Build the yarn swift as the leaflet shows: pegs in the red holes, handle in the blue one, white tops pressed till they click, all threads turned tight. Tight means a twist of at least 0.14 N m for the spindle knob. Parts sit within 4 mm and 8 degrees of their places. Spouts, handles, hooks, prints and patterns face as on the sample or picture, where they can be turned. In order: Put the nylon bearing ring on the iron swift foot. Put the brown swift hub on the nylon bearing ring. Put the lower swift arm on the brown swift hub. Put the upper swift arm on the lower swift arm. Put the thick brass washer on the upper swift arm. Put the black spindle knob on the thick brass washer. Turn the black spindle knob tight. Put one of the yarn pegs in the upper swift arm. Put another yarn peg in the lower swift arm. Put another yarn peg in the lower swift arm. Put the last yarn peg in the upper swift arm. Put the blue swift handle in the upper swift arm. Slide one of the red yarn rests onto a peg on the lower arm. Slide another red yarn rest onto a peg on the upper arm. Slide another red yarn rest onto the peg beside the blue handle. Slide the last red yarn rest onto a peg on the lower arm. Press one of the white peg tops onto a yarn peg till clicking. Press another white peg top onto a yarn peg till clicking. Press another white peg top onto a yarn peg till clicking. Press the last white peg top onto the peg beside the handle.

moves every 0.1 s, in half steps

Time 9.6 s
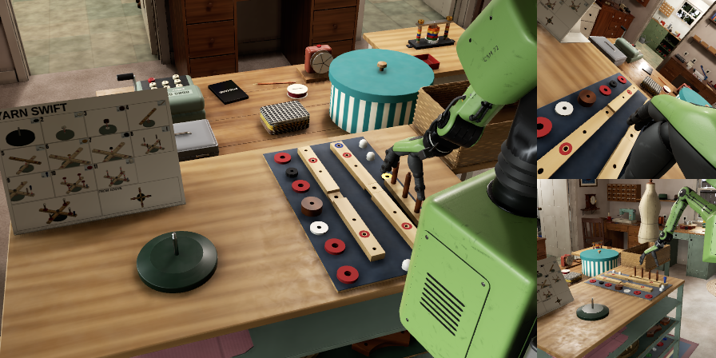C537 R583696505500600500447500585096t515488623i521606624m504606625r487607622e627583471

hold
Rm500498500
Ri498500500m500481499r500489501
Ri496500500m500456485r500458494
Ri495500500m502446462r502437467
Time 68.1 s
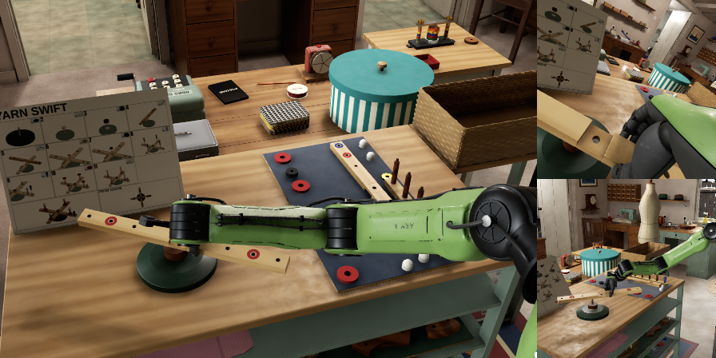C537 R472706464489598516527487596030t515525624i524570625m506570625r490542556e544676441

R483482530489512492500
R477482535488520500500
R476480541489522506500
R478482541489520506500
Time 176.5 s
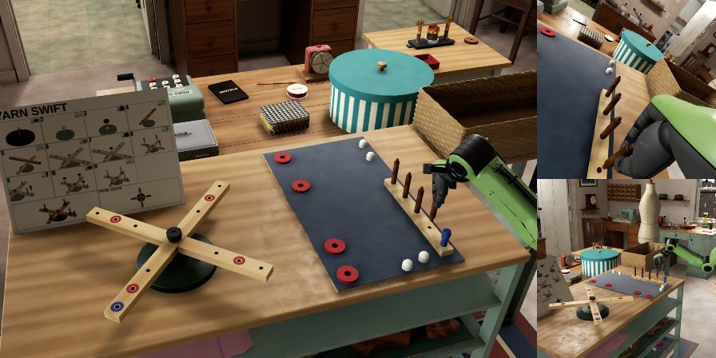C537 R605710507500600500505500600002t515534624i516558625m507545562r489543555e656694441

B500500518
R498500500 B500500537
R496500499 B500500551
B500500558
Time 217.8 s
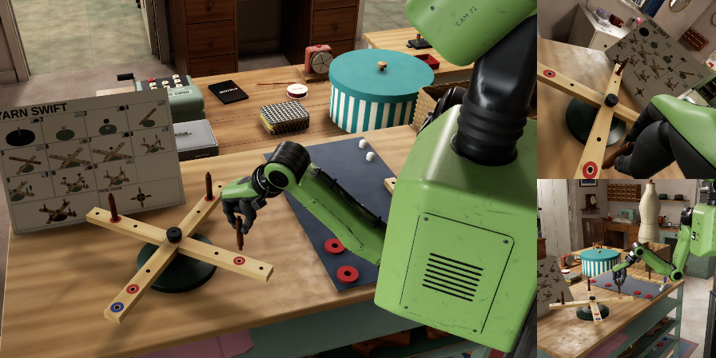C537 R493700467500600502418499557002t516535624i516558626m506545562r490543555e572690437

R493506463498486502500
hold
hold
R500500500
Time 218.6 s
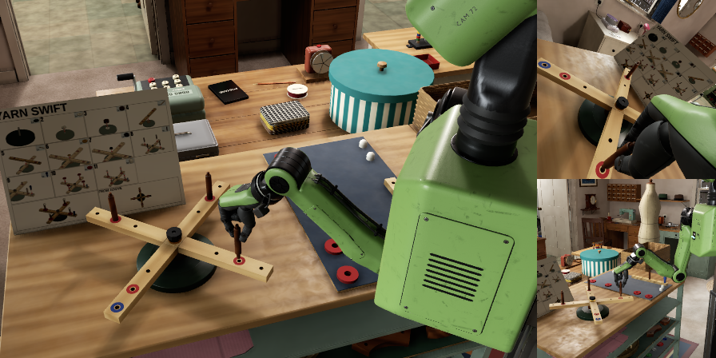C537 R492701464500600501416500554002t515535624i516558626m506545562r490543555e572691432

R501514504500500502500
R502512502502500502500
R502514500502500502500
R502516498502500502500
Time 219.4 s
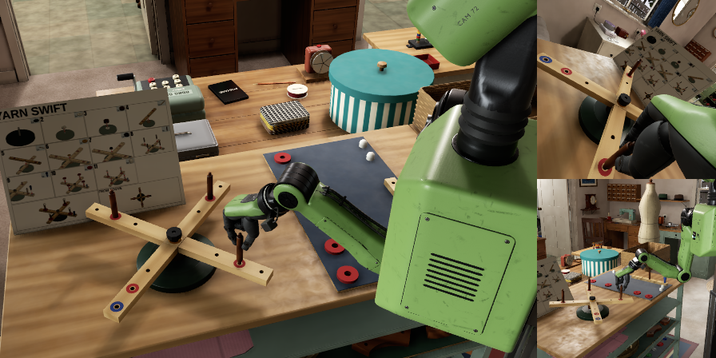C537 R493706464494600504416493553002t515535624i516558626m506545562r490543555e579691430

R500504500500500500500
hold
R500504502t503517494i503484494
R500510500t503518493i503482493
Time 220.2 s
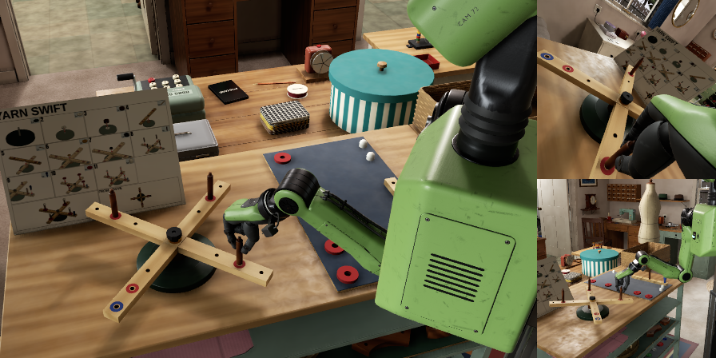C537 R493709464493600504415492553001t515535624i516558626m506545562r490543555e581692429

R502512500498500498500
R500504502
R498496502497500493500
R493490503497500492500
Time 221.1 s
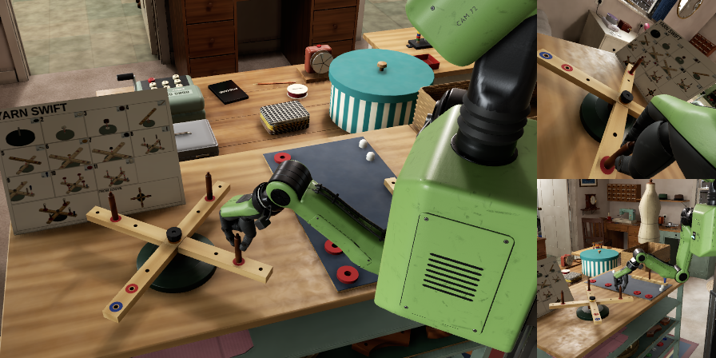C537 R492707465499600502416498554002t515535624i516558626m506545562r490543555e576691431

hold
Rt502514496i503486495
Rt501505499i501495499
Rt500499500i500501500
Rt500498500i499502500
Rt500497499i499503499
Rt500496500i499504500
Rt500495500i499507500m500499505r500498504
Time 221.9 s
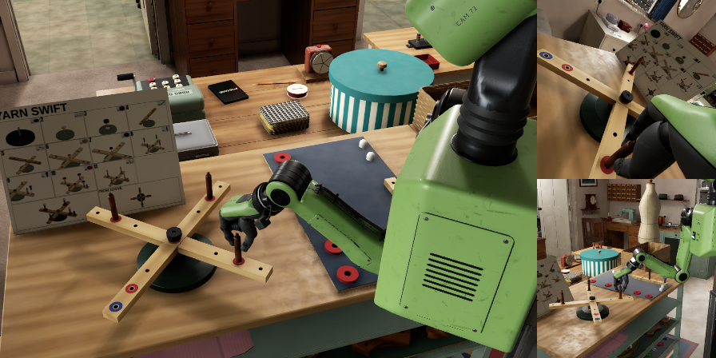C537 R492708465499600501416498554007t515531624i515562625m506545562r490543555e576691431

Ri500505500m500499504r500497506
Ri500502500m500499507r500498508
Rm500500504
R500496500m500501504r500500504
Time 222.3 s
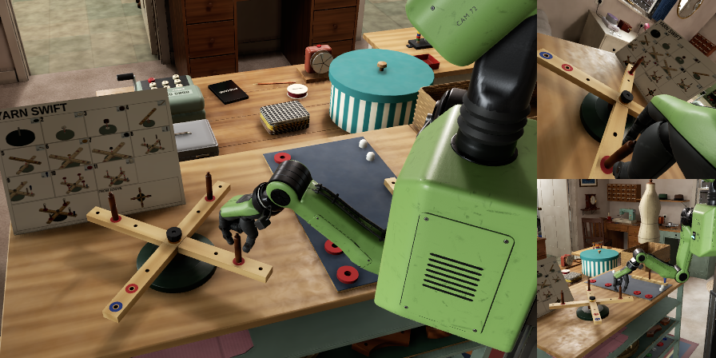C537 R492708465499600501416498554012t515528624i515567626m506544569r490540563e576691431

R500476500m500500502
R500456500500502500500t500497500i500502499m500500502
R500444500m500500502r500500501
R501444504500504498500i500502500m500500502
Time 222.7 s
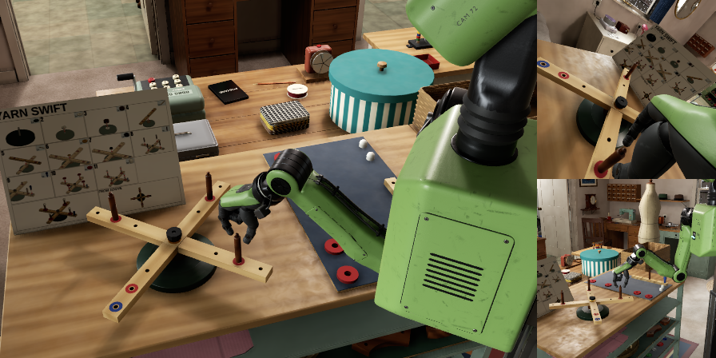C537 R492699465499600502416498555015t515526624i515568625m506544572r490540566e572691433

R507472533500516498500
R513504563501528496500m500499501
R519520578499532496500
R521524580500534498500m500500501
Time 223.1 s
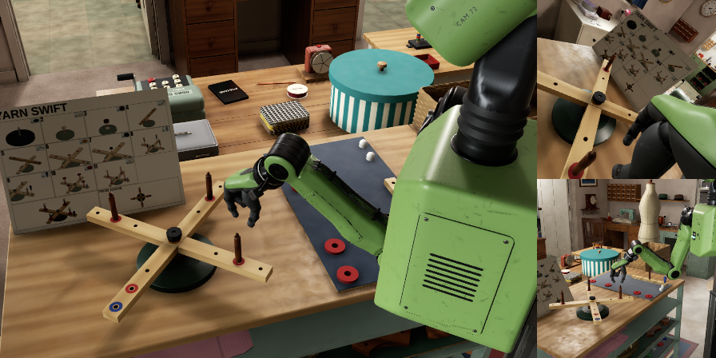C537 R495698476502600501427500568016t515525624i515569625m506543574r490540566e573688443

R521526580500534498500
R521526576500534500500
R523524576502534502500
R523524574502534502500
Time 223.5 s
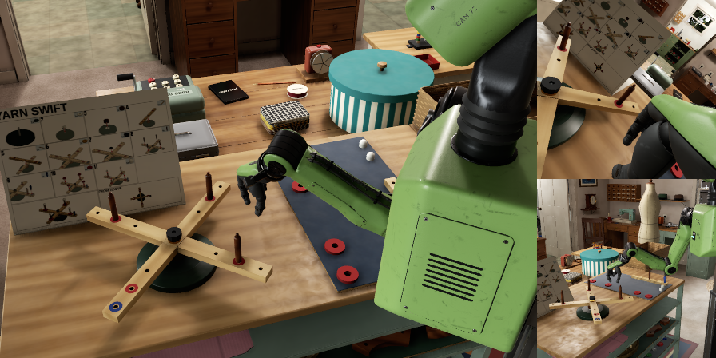C537 R499704493502600501447500585016t515525624i515569625m507544574r490540566e578684454

R523520566500530502500
R518516553501524504500
R510508530502514502500
hold
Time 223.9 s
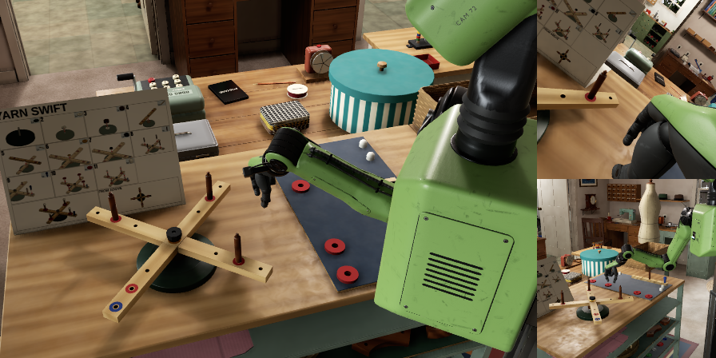C537 R503707504500600501463499593016t515525624i515569625m507544574r490540566e580681460

hold
hold
hold
hold
B500500497
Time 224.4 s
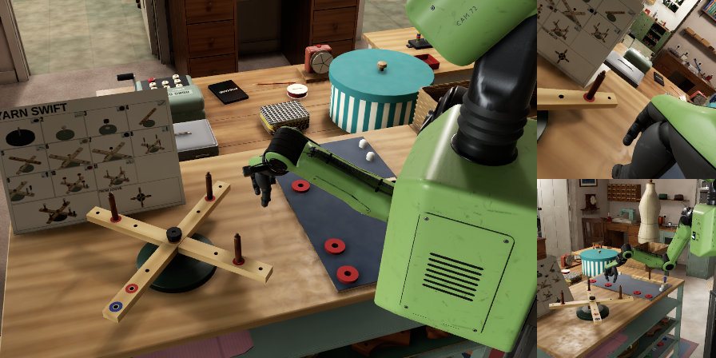C537 R503707504500600501463499593016t515525624i515569625m507544574r490540566e580681460

B500500489
B500500476
R502500500 B500500462
R504500501 B500500451
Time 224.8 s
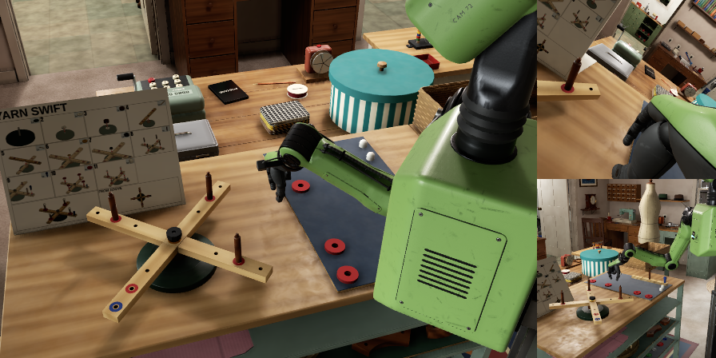C537 R514707510501600501471499596016t515525624i515569625m507544574r490540566e586681460

B500500442
R502500500 B500500434
B500500429
B500500426
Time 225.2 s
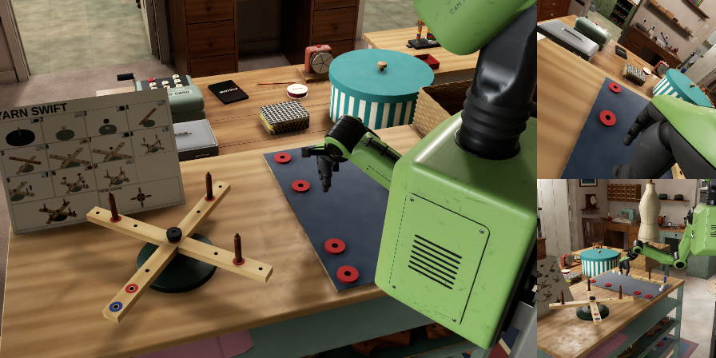C537 R544707520501600501491499600016t515525624i515569625m507544574r490540566e603681456

B500500424
B500500425
B500500428
B500500434
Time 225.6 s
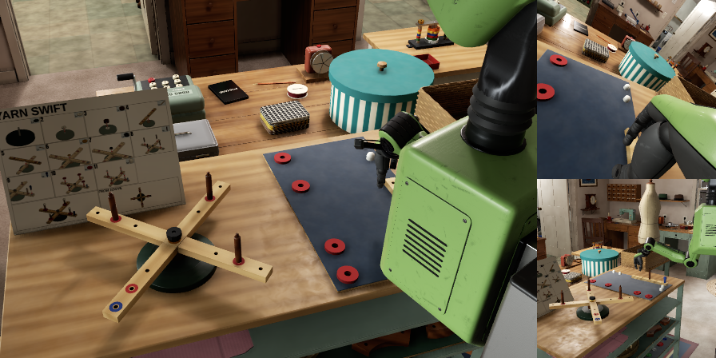C537 R578707524501600501514499599016t515525624i515569625m507544574r490540566e621681449

B500500442
B500500452
B500500462
R498500500 B500500474
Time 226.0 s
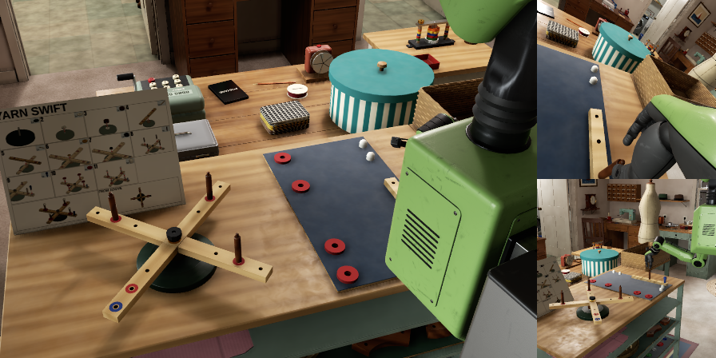C537 R599707522501600501527499596016t515525624i515569625m507544574r490540566e632681441

B500500487
R498498502
R498498502
hold
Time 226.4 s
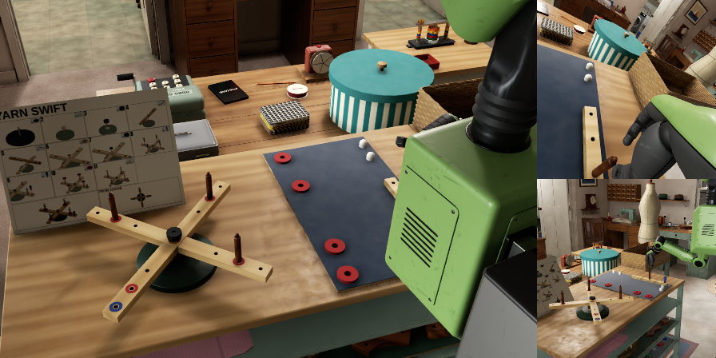C537 R600707522501600501529499596016t515525624i515569625m507544574r490540566e634681440

hold
hold
R498518498500498500500
R498538498498496502500
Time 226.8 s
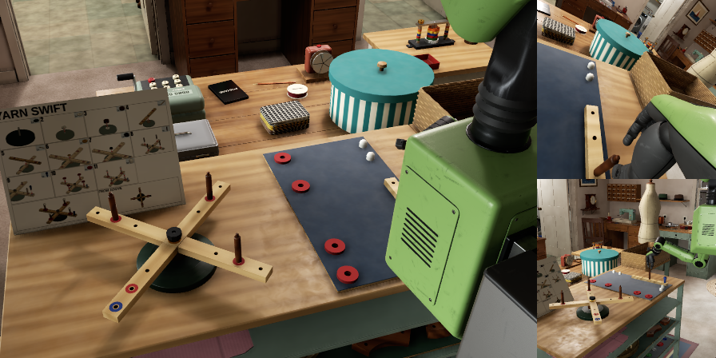C537 R600710522500600500527500596016t515525624i515569625m507544574r490540566e634682439

R498548498498494502500
R500546500500492500500t500503500i500496500
R500536500502494500500t500504500i500495500
R500524500502496500500t500504500i500495500
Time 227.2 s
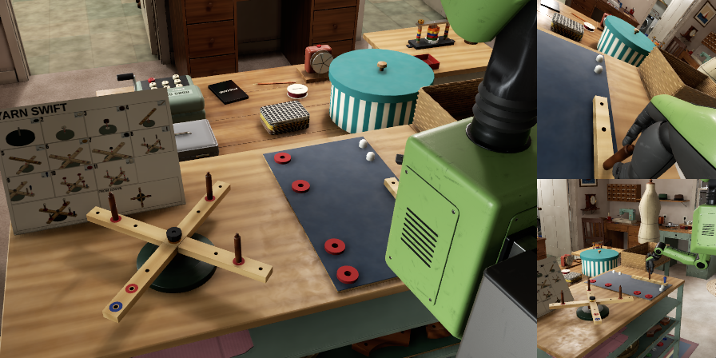C537 R600719522500600500523500597012t515528624i515565626m507544574r490540566e634683436

R500512498500498500500t500503500i500496500
Rt500501500
Rt500505499i500494498m500500499r500500499
Rt500503500i501495500m499500500r500499500
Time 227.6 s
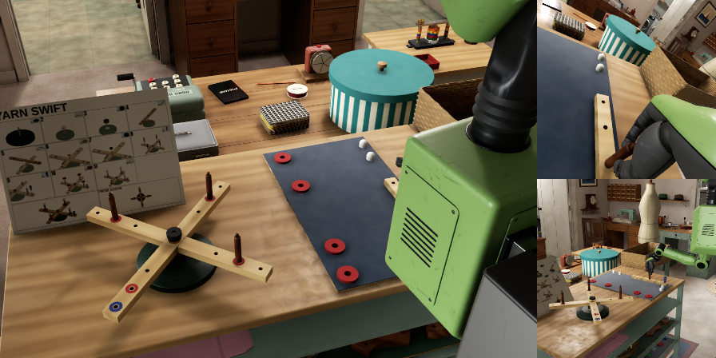C537 R600720521500600500522500597005t515532624i516560625m506544574r490540566e634683435

Rt500503500r500500501
Rt500499500i500502500
Rt500503499i500497498m500500499r500500499
Rt500504499i500496498m501500497r500500497
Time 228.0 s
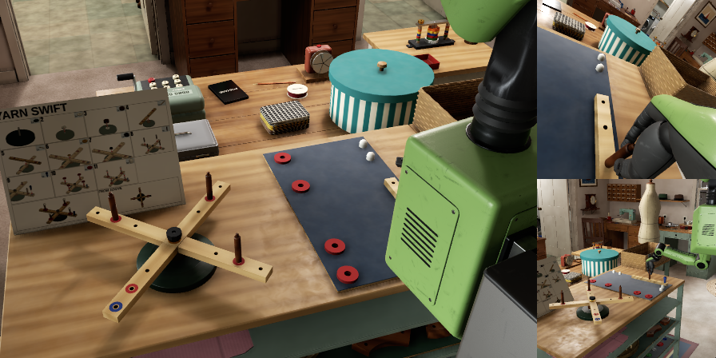C537 R600719521500600500523500597004t515532624i516559624m506544574r490540566e634683435

Rt500506499i500495499
Rm500500497r500500497
Rm500500497r500500497
Ri501494499m500500497r500500497
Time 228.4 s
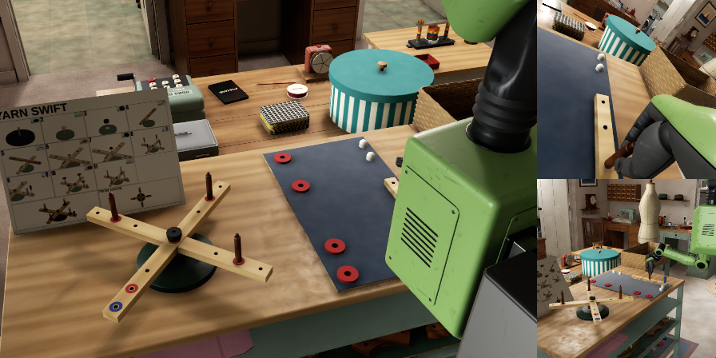C537 R600719521500600500523500597003t515533624i516558625m506544570r490540562e634683435

Rt501506498i501494498m500500497r500500497
Ri501493498m500500497r500501497
R498486502500502500500t501508498m500500497
R498460502500506500500i501493498m500500497r500501498
